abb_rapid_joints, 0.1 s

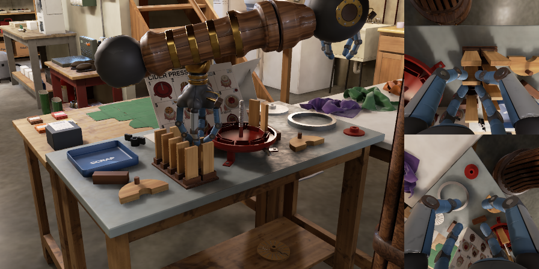R joints 85 105 -88 128 103 -82 -47, 497 -418 327, 0 0 -100, 0 100 0, 70, tips 0 -45 179, 44 0 179, 0 44 179, -44 0 179. L joints 60 79 -102 124 74 -87 16, 542 241 129, 0 1 -100, -64 77 0, 30, tips 0 24 179, 25 0 179, 0 -26 179, -25 0 179. Torso joints 404. Camera -432 1005 605, 73 -58 -35, -63 -78 -1
T_ROB_R: MoveAbsJ [84.5,104.7,-88.1,127.9,102.6,-82.2,-47.2], vmax, fine, tool0;
T_ROB_R: g_MoveTo 69.7;
T_ROB_R: Set_thumb [0.0,-44.9,178.7];
T_ROB_R: Set_index [44.4,0.0,178.6];
T_ROB_R: Set_middle [0.0,44.4,178.6];
T_ROB_R: Set_ring [-44.4,0.0,178.6];
T_ROB_L: MoveAbsJ [60.0,79.0,-101.7,124.4,74.0,-87.0,16.0], vmax, fine, tool0;
T_ROB_L: g_MoveTo 30.5;
T_ROB_L: Set_thumb [0.0,24.5,179.1];
T_ROB_L: Set_index [25.2,-0.2,178.9];
T_ROB_L: Set_middle [-0.2,-25.6,178.6];
T_ROB_L: Set_ring [-25.1,-0.3,179.2];
Set_torso [404.2];

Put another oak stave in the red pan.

T_ROB_R: MoveAbsJ [84.5,104.7,-88.0,127.9,102.7,-82.3,-47.3], vmax, fine, tool0;
T_ROB_R: g_MoveTo 69.9;
T_ROB_R: Set_thumb [0.0,-45.2,178.8];
T_ROB_R: Set_index [44.3,0.0,179.3];
T_ROB_R: Set_middle [0.0,44.3,179.3];
T_ROB_R: Set_ring [-44.3,0.0,179.3];
T_ROB_L: MoveAbsJ [60.0,78.8,-102.1,124.3,73.6,-86.7,16.1], vmax, fine, tool0;
T_ROB_L: g_MoveTo 17.2;
T_ROB_L: Set_thumb [0.0,19.5,179.1];
T_ROB_L: Set_index [20.2,-0.3,178.9];
T_ROB_L: Set_middle [-0.2,-16.4,178.5];
T_ROB_L: Set_ring [-19.1,-0.3,179.2];
